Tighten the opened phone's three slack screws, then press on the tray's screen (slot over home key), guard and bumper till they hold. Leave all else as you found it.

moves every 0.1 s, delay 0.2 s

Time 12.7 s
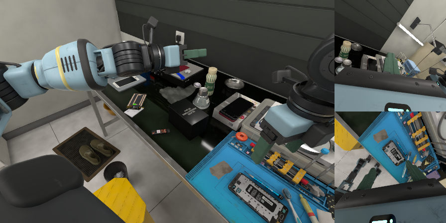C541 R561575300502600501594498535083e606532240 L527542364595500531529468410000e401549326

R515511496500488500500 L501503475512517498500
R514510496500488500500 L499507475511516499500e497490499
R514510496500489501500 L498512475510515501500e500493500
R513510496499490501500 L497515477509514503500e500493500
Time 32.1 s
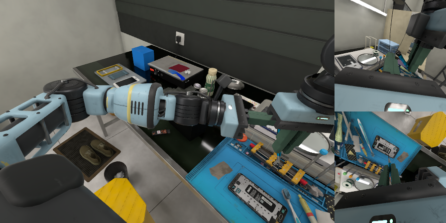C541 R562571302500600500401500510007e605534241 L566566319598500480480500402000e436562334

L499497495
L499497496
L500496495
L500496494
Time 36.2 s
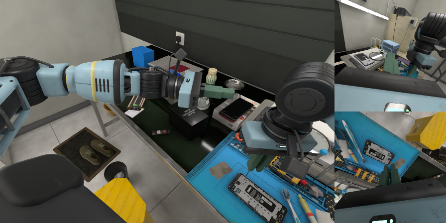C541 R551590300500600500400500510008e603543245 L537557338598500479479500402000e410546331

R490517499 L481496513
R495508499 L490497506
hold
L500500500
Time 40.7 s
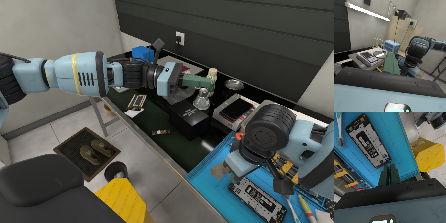C541 R550610304499600500411500455008e601554246 L528555344598500478478500402000e404544328

R500502500500528500500
R500502499500529500500
R500502500500530500500
R500502500499529500500
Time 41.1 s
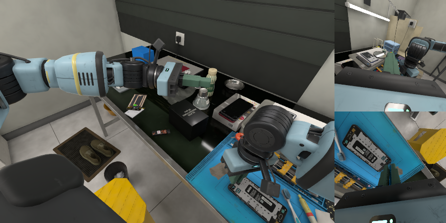C541 R549610304499600500400499491008e600555246 L528555344598500478478500402000e404544328

R500502500499518500500
hold
hold
hold
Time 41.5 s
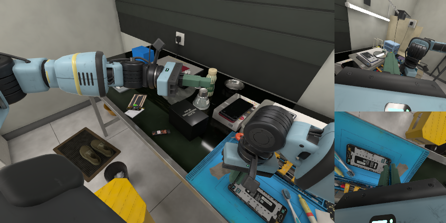C541 R549610304499600500403499524008e600556246 L528555344598500478478500402000e404544328

hold
hold
R500502500500524500500
R500502500499547500500e499502500
R500502500499555500500
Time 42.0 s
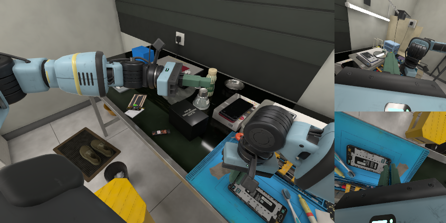C541 R549610304499600500403499524008e600556246 L528555344598500478478500402000e404544328

R500502500499556500500
R500502500499555500500
R500502500499551500500e498504501
R500502500499532500500
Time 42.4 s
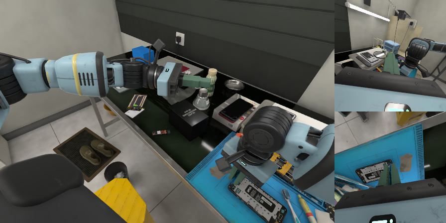C541 R549611304499600500457499590008e600559246 L528555344598500478478500402000e404544328

R500502500499512500500
hold
hold
hold
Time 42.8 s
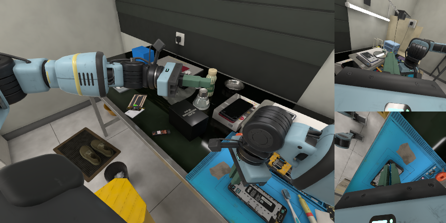C541 R549611305499600500495499600008e599559246 L528555344598500478478500402000e404544328

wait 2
R500502500499523500500
R500502501499548500500
R500502501499556500500
R500502501499557500500e498505501
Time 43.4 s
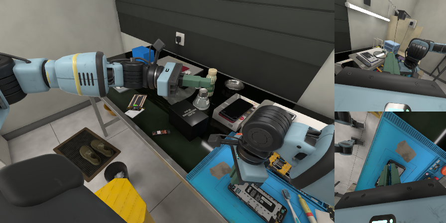C541 R549611305499600500519500598008e599560246 L528555344598500478478500402000e404544328

R501502501499557500500
R501502501499557500500
R501502501499558500500
R501502500500554501500e499507499
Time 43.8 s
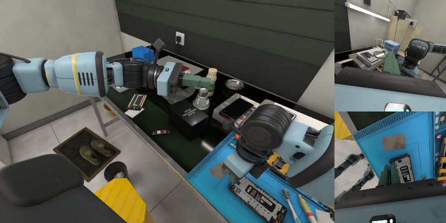C541 R549610305500600500587500549008e598562246 L528555344598500478478500402000e404544328

R501502500500533501500
R500502500500511500500
hold
R500502500500500500500
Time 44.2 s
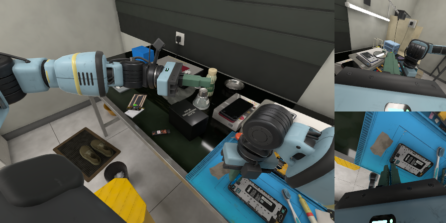C541 R549610305500600500599500488008e598565246 L528555344598500478478500402000e404544328

hold
hold
hold
hold
R501502500500523500500
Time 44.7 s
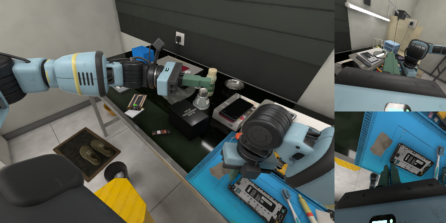C541 R549610305500600500599500487008e598565246 L528555344598500478478500402000e404544328

R501502500499548500500
R502502500499556501500
R502502499500556501500e499508497
R501502499500557500500
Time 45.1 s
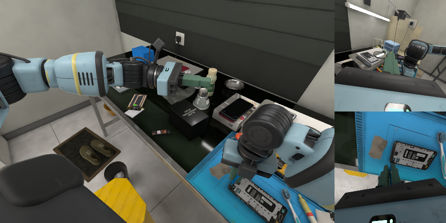C541 R550610305500600500589500454008e597566246 L528555344598500478478500402000e404544328

R501502499499557500500
R500501499499557500500
R500501499499553500500e497510498
R500501499500532500500
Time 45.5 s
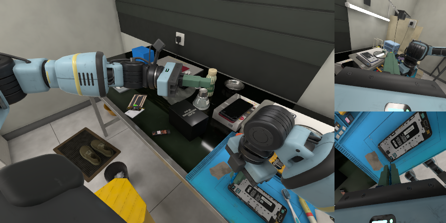C541 R550611305499600500512500401008e595573245 L528555344598500478478500402000e404544328

R500501500500511500500
hold
hold
hold
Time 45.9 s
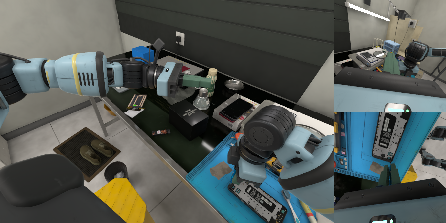C541 R550611305500600500472500404008e595574245 L528555344598500478478500402000e404544328

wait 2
R500499500
R500497500500496500500e505489501
R500496500501476500500e508482502
R501497501501455500500e507484501
R500499501501447500500
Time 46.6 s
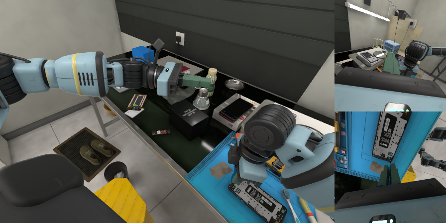C541 R550610305500600500488500401008e596569245 L528555344598500478478500402000e404544328

R500500501500446500500
R500500501500445500500
R499500501501445500500e502490502
R499499501501445500500
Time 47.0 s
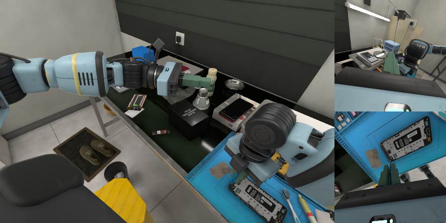C541 R550610305500600500556500417008e597566245 L528555344598500478478500402000e404544328

R498500500500445500500
R498500500501445500500
R499500500501444500500e502491501
R499500500501445499500
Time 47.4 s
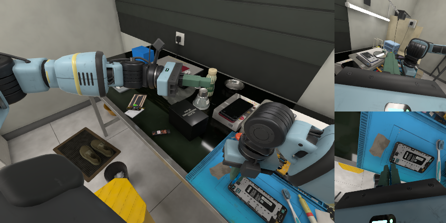C541 R550609305499600500599501487008e598563246 L528555344598500478478500402000e404544328

R499500499501445499500
R498500499500445500500
R499500499500445500500
R499500499501445500500e502492500
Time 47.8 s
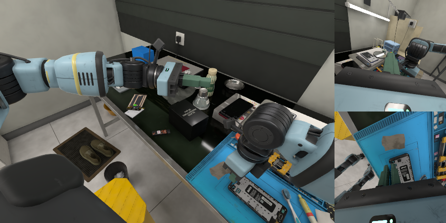C541 R549609305500600500575500566008e599560246 L528555344598500478478500402000e404544328

R500499499501445500500
R500499499501445499500
R500500499500445500500
R501500499500445500500e502495499
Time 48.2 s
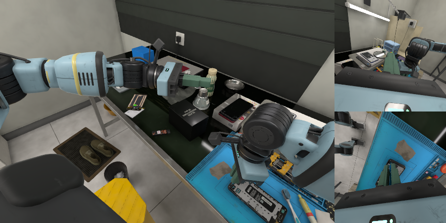C541 R549609305500600500490500600008e599557247 L528555344598500478478500402000e404544328

R501500499501445500500
R501500499501445500500
R501500499501444500500e502493500
R501500499501445500500
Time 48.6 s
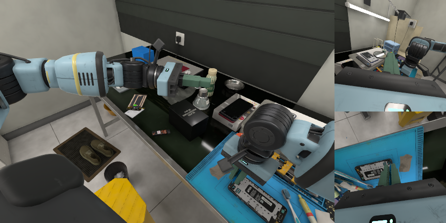C541 R549609304499600500426500567008e600556246 L528555344598500478478500402000e404544328

R501500500501445500500
R501500500501445500500
R502500500501449499500
R501501500
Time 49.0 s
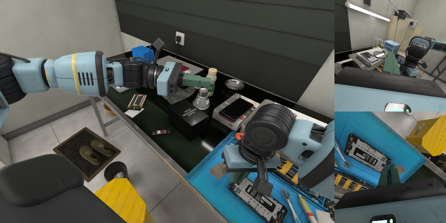C541 R549609304499600500401499488008e600553246 L528555343598500478478500402000e404544328

R500502500500499500500
R499504500499515500500e499501500
R499504500499525500500e499501500
R499502500500539500500e500502500
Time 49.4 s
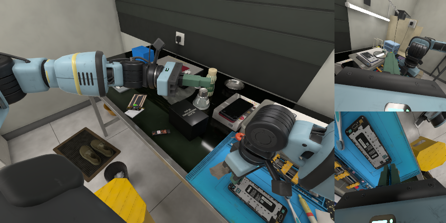C541 R550610304500600500406500465008e600554246 L528555344598500478478500402000e404544328

R499502500500551500500
R499502500499556501500
R499502501499557501500e499504500
R499502501499557500500
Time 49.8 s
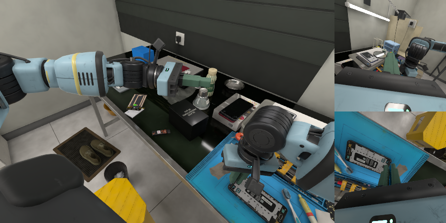C541 R549610304500600500403500524008e600554246 L528555344598500478478500402000e404544328

R499502501499557500500
R500502501499557500500
R500502501499553500500e499504500
R500502500500533500500
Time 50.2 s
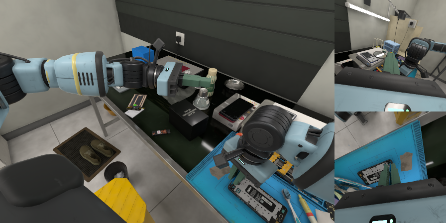C541 R549610304499600500465500594008e599557246 L528555344598500478478500402000e404544328

R500502500500512500500
hold
hold
hold
